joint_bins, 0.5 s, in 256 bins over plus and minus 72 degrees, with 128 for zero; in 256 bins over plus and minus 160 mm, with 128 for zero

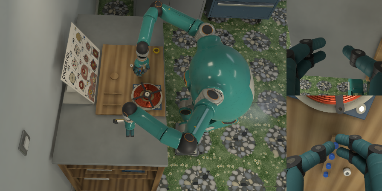R joints 119 52 -81 110 99 -83 61, 444 -51 84, -1 1 -100, 92 39 0, 1, tips 0 -8 142, 12 10 144, -12 11 144. L joints 132 97 -100 106 -72 86 -49, 472 368 147, 0 0 -100, 12 -99 0, 26, tips 0 22 145, 12 -21 146, -12 -21 146. Torso joints 384. Base. Camera 410 985 1552, 0 -51 -86, -100 -8 4

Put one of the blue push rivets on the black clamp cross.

124 132 126 129 124 131 156 28 128 122 130 128 131 129 128 130 129 128 128 128 128 128 128 128 51 128 128 128 128 128 128 128 128 128 127 128 128 128
